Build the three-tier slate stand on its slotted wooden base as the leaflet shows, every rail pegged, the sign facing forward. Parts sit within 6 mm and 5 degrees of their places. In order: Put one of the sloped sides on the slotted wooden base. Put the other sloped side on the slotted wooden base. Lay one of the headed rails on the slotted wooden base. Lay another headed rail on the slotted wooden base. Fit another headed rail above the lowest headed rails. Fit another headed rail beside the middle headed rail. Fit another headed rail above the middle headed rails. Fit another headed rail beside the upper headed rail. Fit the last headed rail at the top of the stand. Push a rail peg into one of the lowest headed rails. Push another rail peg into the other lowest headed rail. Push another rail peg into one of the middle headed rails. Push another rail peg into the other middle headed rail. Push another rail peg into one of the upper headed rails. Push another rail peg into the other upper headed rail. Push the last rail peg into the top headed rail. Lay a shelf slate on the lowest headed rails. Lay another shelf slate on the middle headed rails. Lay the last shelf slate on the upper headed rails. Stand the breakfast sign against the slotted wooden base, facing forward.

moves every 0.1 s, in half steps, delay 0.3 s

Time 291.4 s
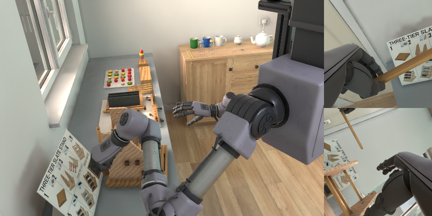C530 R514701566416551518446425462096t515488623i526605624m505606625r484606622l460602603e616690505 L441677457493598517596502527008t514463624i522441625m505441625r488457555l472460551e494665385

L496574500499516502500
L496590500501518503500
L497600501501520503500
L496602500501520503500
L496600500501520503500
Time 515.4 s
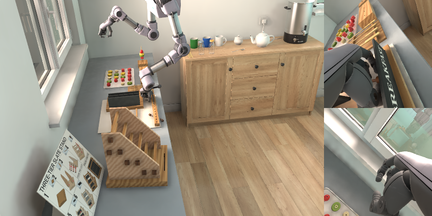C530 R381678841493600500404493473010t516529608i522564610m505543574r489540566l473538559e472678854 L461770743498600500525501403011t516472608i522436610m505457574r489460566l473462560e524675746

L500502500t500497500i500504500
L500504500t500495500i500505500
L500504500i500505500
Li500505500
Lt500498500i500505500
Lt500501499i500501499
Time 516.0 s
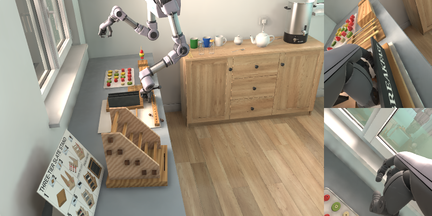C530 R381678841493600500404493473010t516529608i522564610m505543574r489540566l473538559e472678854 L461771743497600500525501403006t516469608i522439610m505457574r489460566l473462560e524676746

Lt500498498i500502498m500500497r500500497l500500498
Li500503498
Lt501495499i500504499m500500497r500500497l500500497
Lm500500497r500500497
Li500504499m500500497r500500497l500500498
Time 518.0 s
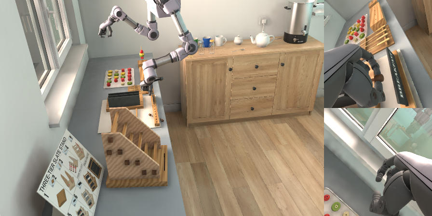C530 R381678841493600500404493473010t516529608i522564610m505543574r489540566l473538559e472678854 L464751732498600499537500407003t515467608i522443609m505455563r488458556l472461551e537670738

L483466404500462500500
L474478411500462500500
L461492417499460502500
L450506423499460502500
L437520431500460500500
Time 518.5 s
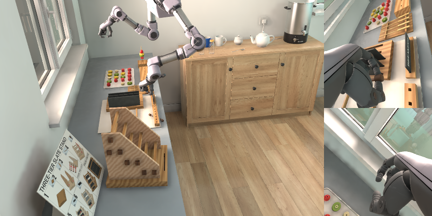C530 R381678841493600500404493473010t516529608i522564610m505543574r489540566l473538559e472678854 L463738707498600499565500424003t515467608i522443609m505455563r488458556l472461551e548654706

L425532437498462499500
L417546447497462501500
L412554456497464501500
L410560466498468499500
L413560475498472499500
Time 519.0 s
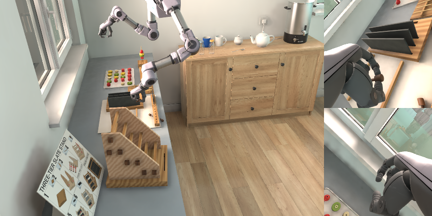C530 R381678841493600500404493473010t516529608i522564610m505543574r489540566l473538559e472678853 L448743687499600499588500452003t515467608i522443609m505455563r488458556l472461551e538657701

L427552483498478499500
L448538491498484499500
L472522496
L491508501
hold
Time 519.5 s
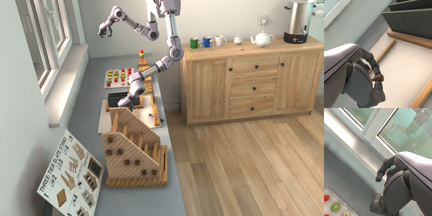C530 R381678841492600500404493473010t516529608i522564610m505543574r489540566l473538559e472678853 L428756680499600499597501475003t515467608i522443609m505455563r488458556l472461551e512671711

hold
L499520504
L500542504499500502500
L500550504
L501546503
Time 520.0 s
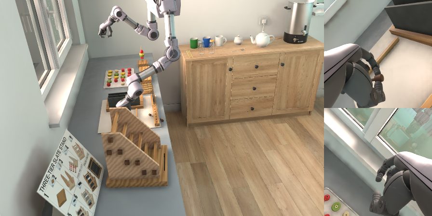C530 R381678841493600500404493473010t516529608i522564610m505543574r489540566l473538559e472678854 L425759679499600498598500479003t515467608i522443609m505455563r488458556l472461551e507672712

L500534500
L500524500
L500512500
hold
hold
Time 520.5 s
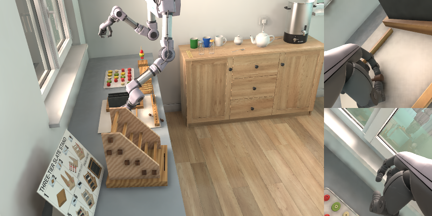C530 R381678841493600500404493473010t516529608i522564610m505543574r489540566l473538559e472678853 L425770680499600498598501479003t515467608i522443609m505455563r488458556l472461551e499672713

R503516508497510501500t500499500i500501500 Lt501497499i500503499r500499500l500499500
R504534517496522500500 Lt500499500i500501500
R509548523494528500500 Lt500501500i500499500r500501500l500501500
R508552524493532502500 Lr500501500l500501500
R509554527495532502500 Lt500501500i500499500
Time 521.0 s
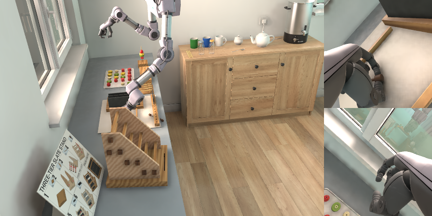C530 R381679841492600500403492475010t516529608i522564610m505543574r489540566l473538559e474678854 L424771679498600498598501479003t515467608i522443609m505455563r488458556l472460551e497672713

R508550524495530502500 L502498501t500501500i500499500
R507546522495528502500 L502482501t500504500i500497500
R506538517496524500500 L499458502500498500500t500505500i500495500
R505522508497514501500 L497434507500494500500t500503500m500500502r500500502l500500501
L495418519499490502500t500500501m500501506r500501505l500501504
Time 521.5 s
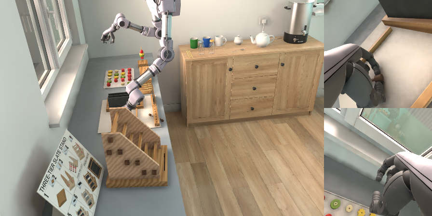C530 R383692847491600496400491503011t516528608i522564610m505543574r489540566l473538559e486677857 L425771680499600498598501479006t515469608i522441609m505455563r488458556l472461551e497672713

L496408528499488502500r500501505l500501505
L494404532501486503500i500499500m500500506r500501506l500501505
L492400531501484503500m500500506r500501505l500501504
L492400531501484503500l500501503
L492402533501484503500r500500502l500500502
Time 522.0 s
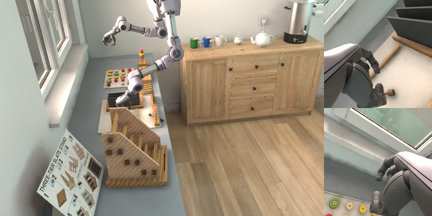C530 R384697850490599495402490514011t516528608i522564610m505543574r489540566l473538559e490676857 L424750684498600497599502486011t515472608i522436609m505456568r489459561l473462555e512673716

L492400533501484503500m500500501
L493400534499484502500r500500501
L492400533499484502500
L492400533502484501500
L492404531502484501500
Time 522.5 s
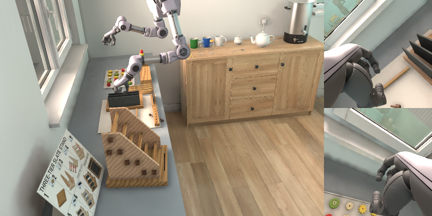C530 R384697850490599495402490514011t516528608i522564610m505543574r489540566l473538559e490676857 L422724693496600497600504501011t515472608i522436609m505456574r489460565l473462559e523672720

L492400533501484503500
L493402536501484503500
L492404533499486502500
L493406529500486500500
L494426526500488500500
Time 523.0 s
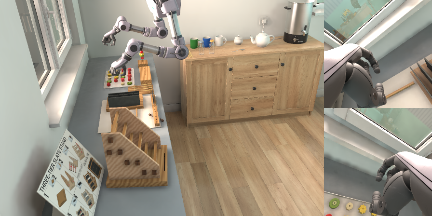C530 R384697850490599495402490514011t516528608i522564610m505543574r489540566l473538559e490676857 L420697701494600497598506516011t515472608i522436609m505456574r489460566l473462559e521674728

L495450518500492500500
L496474509
hold
L500498500
hold
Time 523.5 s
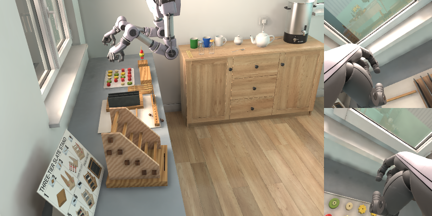C530 R384697850489599495402490514011t516528608i522564610m505543574r489540566l473538559e490676857 L419678708493600496596508527011t515472608i522435609m505456574r489460566l473462559e505678744

B500501500
B501505504
B501512510
B502520517
B503529523
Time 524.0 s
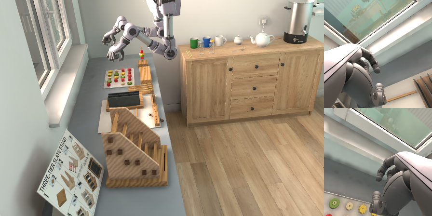C530 R384697850490599495401490514011t516528608i522564610m505543574r489540566l473538559e490676857 L419678708494600496596507527011t515472608i522435609m505456574r489460566l473462559e503678744

B503537529
B504545536
B504552542
B504558547
L501500498 B504562551
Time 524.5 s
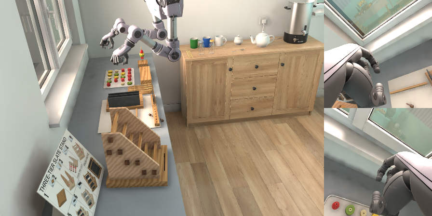C530 R383697827490599494401490506011t516528608i522564610m505543574r489540566l473538559e489676845 L429678688494600495594507534011t515472608i522435609m505456574r489460566l473462559e509678733

B504566554
B504568555
B504571557
B504572558
B504572558
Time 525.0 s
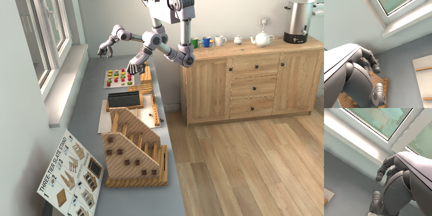C530 R388697774491599493401490488011t516528608i522564610m505543574r489540566l473538559e489676812 L459678646495600495586507551011t515472608i522435609m505456574r489460566l473462559e528678706

B504569557
B504568555
B504566553
B504562550
B504555545
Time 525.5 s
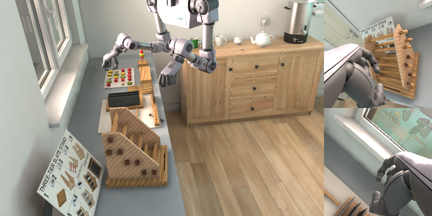C530 R407697715493599491406490467011t516528608i522564610m505543574r489540566l473538559e497676774 L503678605496600494573507568011t515472608i522435609m505456574r489460566l473462559e558678679

B504550541
B504543535
B503535529
B502528523
B502520516
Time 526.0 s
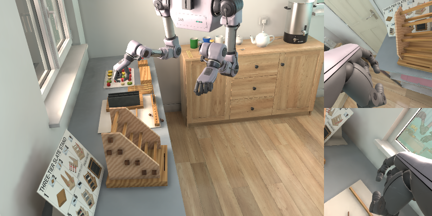C530 R431697671495599490413491452011t516528608i522564610m505543574r489540566l473538559e509676743 L544678579497600493561507579011t515472608i522435609m505456574r489460566l473462559e587678661

B501511509
hold
hold
hold
hold
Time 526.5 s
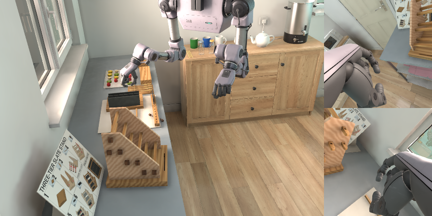C530 R441697656495599489416490447011t516528608i522564610m505543574r489540566l473538559e516676731 L560678572498600493555507583011t515472608i522435609m505456574r489460566l473462559e600678655

hold
hold
R496518509498512499500
R493538519496524499500
R490552526495530496500
R487556527493534495500
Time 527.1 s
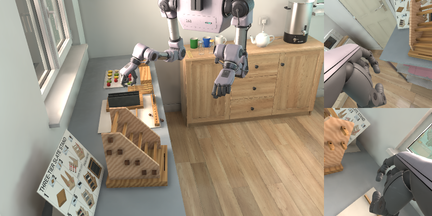C530 R441697657495599489416490446011t516528608i522564610m505543574r489540566l473538559e516676732 L559678572498600493555507583011t515472608i522435609m505456574r489460566l473462559e600678655

R487558527493536497500
R488558525493536497500
R487558527495536496500
R487556527495536496500
R487558527493536495500
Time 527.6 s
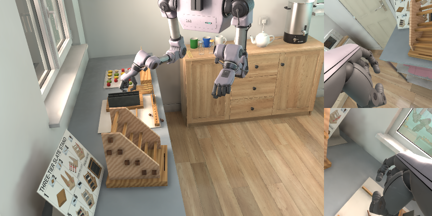C530 R438710663495599486404491472011t516528608i522564610m505543574r489540566l473538559e518675737 L559678572498600493555507583011t515472608i522435609m505456574r489460566l473462559e600678655

R489558528493536497500
R487556527494536498500
R488556525495536496500
R488558525493536495500
R489556528493536495500
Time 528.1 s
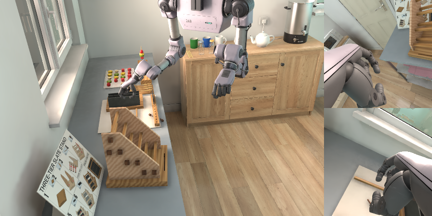C530 R435726670494598481400494505011t516528608i522564610m505543574r489540566l473538559e517675739 L560678572498600493555507583011t515472608i522435609m505456574r489460566l473462559e600678655

R489556528495536496500
R488556525495534496500
R488556525494534498500
R487556527494536498500
R491550524495532496500
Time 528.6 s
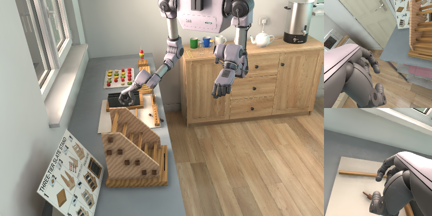C530 R431741677491597479407500538011t516528608i522564610m505543574r489540566l473538559e513676737 L560678572498600493555507583011t515472608i522435609m505456574r489460566l473462559e600678655

R492540521495526496500
R496522511497514497500
R499508504
hold
R500500500502500501500
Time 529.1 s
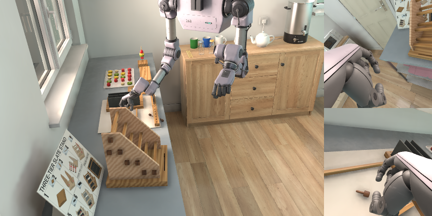C530 R428755684487596477422505563011t516528608i522564610m505543574r489540566l473538559e508677733 L560678572498600493555507583011t515472608i522435609m505456574r489460566l473462559e600678655

hold
hold
hold
hold
hold
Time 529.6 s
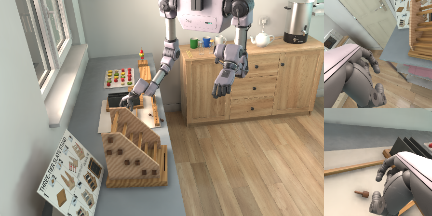C530 R428756684487596477424505564011t516528608i522564610m505543574r489540566l473538559e507677732 L560678572498600493555507583011t515472608i522435609m505456574r489460566l473462559e600678655

R499500502
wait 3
R502522494498506499500
R500544489498512499500
R498556484499512502500
R494552487499508502500
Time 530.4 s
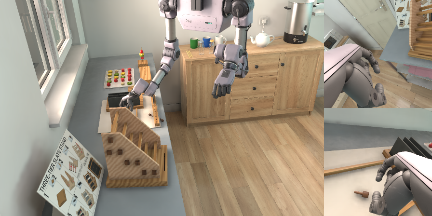C530 R428756684487596477424505564011t516528608i522564610m505543574r489540566l473538559e507677733 L560678572498600493555507583011t515472608i522435609m505456574r489460566l473462559e600678655

R495542492
R495526496
R497512497
hold
hold
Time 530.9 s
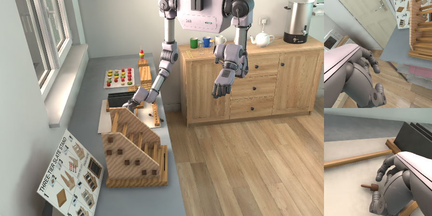C530 R427767682485596477429506570011t516528608i522564610m505543574r489540566l473538559e503678723 L560678572498600493555507583011t515472608i522435609m505456574r489460566l473462559e600678655

hold
R499504502t500504500i500496500 L481512499500506506500
R499508502t500506500i500495500 L461526496498514510500
Rt500505500i500495500 L442542495498522516500
Ri500495500 L429550494497526520500
Rt500499500i500497500 L423554494498528523500
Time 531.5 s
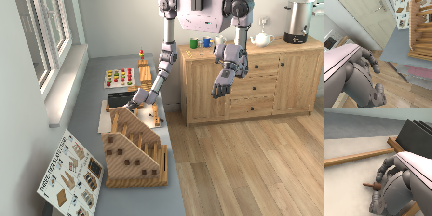C530 R427770681485596477429506570010t516529608i522564610m505543574r489540566l473538559e502678721 L558678572496600493557508582011t515472608i522435609m505456574r489460566l473462559e600678655

Rt500499499i500498499 L419556495498528523500
Rt501503498i500497497m500500497r500500497l500500497 L422554492498528523500
L424554492497528525500
Rt501506498i500496498m500500497r500500497 L424554492497528525500
Rt500504499i500497500m500500497r500500497l500500498 L421554493496526522500
